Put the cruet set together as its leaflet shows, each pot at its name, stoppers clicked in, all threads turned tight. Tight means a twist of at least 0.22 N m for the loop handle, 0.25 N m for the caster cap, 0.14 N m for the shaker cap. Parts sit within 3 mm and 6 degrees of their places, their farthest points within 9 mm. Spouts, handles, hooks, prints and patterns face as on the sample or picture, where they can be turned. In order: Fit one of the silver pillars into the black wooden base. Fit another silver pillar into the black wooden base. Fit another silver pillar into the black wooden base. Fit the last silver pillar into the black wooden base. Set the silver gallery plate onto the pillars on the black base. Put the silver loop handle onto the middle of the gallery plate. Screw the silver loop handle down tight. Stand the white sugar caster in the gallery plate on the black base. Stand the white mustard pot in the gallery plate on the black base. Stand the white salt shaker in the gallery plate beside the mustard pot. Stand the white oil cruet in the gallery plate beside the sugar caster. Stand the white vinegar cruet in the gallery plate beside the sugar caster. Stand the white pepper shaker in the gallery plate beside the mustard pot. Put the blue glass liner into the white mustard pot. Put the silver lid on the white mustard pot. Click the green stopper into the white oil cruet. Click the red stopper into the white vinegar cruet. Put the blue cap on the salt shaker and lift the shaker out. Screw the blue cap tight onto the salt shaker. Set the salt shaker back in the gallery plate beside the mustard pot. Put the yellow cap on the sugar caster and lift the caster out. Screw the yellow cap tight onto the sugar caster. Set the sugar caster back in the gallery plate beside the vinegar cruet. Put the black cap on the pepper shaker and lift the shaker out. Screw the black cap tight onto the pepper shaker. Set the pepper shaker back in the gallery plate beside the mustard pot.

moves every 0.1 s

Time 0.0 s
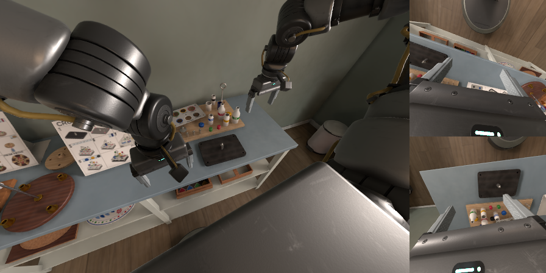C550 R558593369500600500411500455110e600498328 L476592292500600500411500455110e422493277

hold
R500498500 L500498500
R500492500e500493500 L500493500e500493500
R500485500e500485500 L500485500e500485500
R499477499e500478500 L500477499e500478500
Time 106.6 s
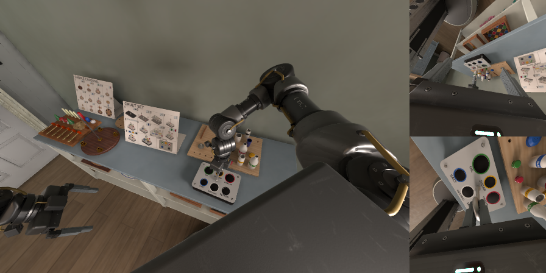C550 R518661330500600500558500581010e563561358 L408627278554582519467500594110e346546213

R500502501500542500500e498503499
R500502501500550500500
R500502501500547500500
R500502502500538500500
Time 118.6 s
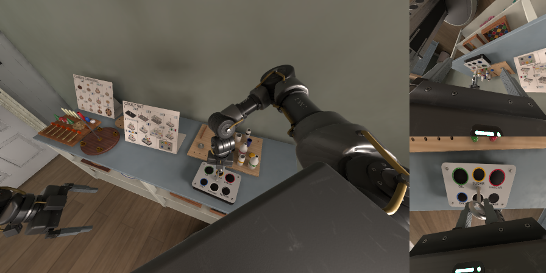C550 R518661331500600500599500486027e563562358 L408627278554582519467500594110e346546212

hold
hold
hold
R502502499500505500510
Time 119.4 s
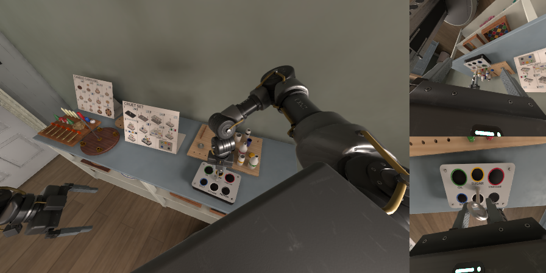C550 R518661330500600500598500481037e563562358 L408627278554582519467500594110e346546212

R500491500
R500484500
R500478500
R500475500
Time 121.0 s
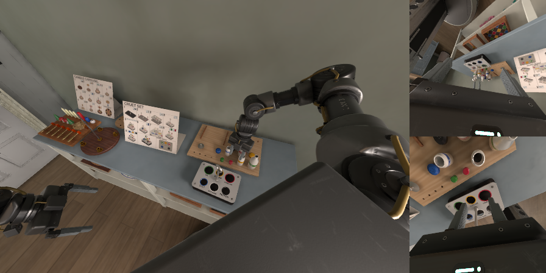C550 R544659351491599488579500438048e600557348 L408627278554582519467500594110e346546212

R534524528496519504500
R529522524497516503503
R522521518498512502500
R514520511499508502500
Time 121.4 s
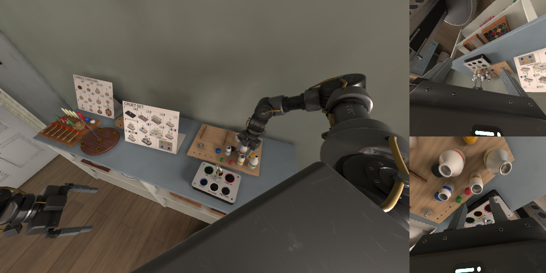C550 R555669360484598486563500422051e607562343 L408627278554582519467500594110e345546212

R507518506
R502513502
hold
hold
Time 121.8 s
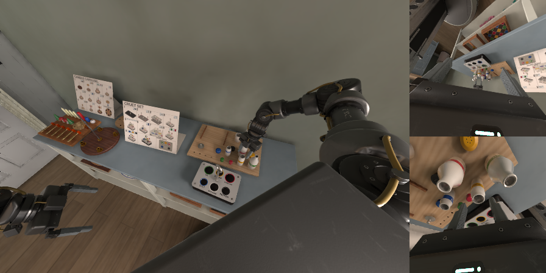C550 R557674362482597486560500420051e607565343 L408627278554582519467500594110e346546212

hold
hold
R500500500
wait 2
R500504498500501500500
R499509497
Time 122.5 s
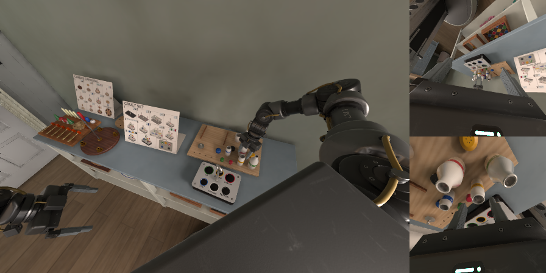C550 R557675361482597487560500420051e607565343 L408627278554582519467500594110e346546212

R499517497
R499522499
R500522500e490511504
R499518501e490508504
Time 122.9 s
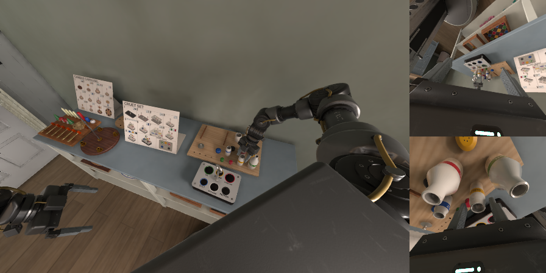C550 R557683361482597486560500420051e604569344 L408627278554582519467500594110e346546212

R500513500
R500509499
hold
hold
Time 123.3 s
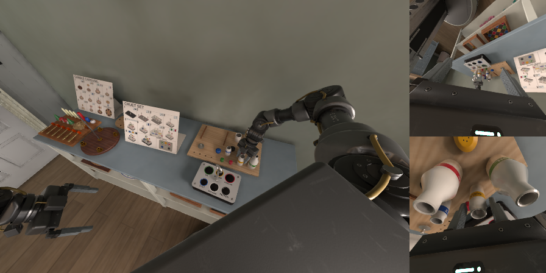C550 R557686361482597487560500420051e602572345 L408627278554582519467500594110e346546213

R500500500
R500500500500500500460
R500500500500500500460
R500500500500500500460
R500500500500500500460
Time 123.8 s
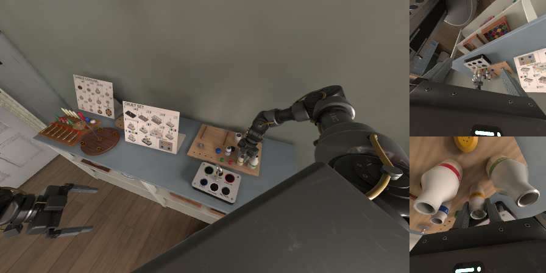C550 R557686361482597487560500420036e602572345 L408627278554582519467500594110e346546213

R500500500500500500464
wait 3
R500493500
R498485499
R491477495500496500500
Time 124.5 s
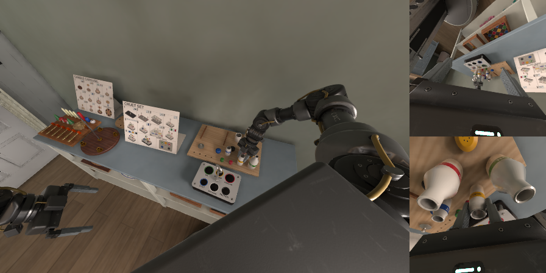C550 R557684361482597487560500420036e603570344 L408627278554582519467500594110e346546212

R482474489500492500500
R468477482500486500500
R457484476500482500500
R451489472500479500500e465496518
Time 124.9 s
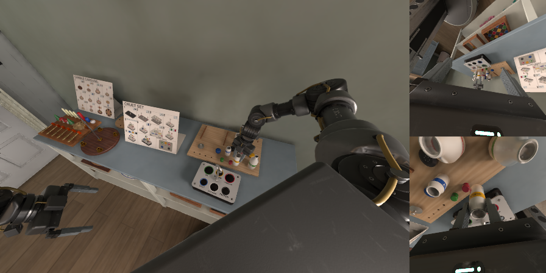C550 R546675355484597484572500431036e599567347 L408627278554582519467500594110e345546213

R451489472500479500500
R456490474499481500500
R463492477499483500500
R472498482500487500500
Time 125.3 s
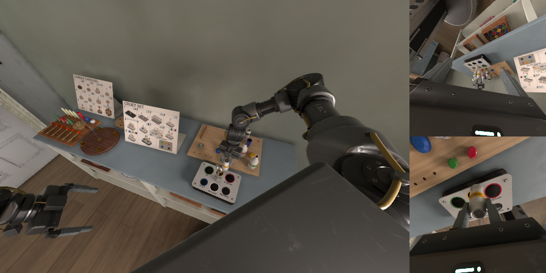C550 R529672344489597480588500452036e584566353 L408627278554582519467500594110e346546212

R480503488500491500500
R488509493500495500500
R494512497
R499509499
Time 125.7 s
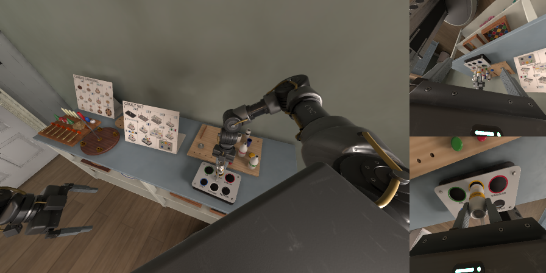C550 R523674341491598480592500460036e577569355 L408627278554582519467500594110e346546212

hold
hold
hold
hold
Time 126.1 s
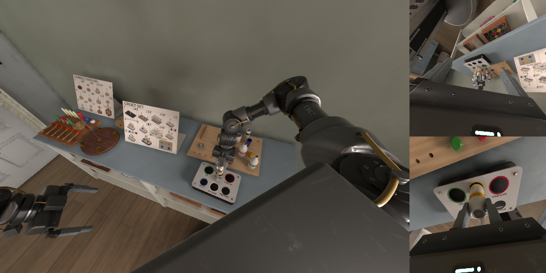C550 R523675341491598480591500460036e577569355 L408627278554582519467500594110e346546213

hold
hold
R500505500500499500500
R500510500
R500518500
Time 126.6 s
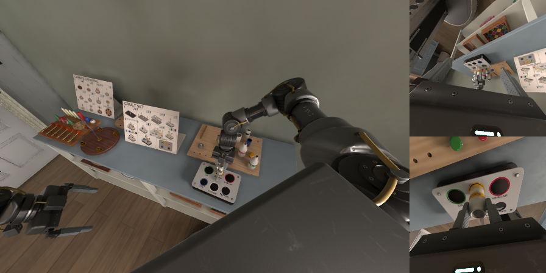C550 R523678341491597479592500460036e576571355 L408627278554582519467500594110e346546213

R500521500
R500520500
R500514500
R500510500
